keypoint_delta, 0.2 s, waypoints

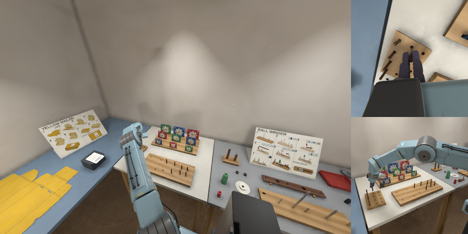R -331 725 835, -9 94 33, 96 0 26, 6. Base. Camera 817, 0 50 87, 100 0 0

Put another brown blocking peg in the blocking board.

R516466482506500501494500497 B500500500
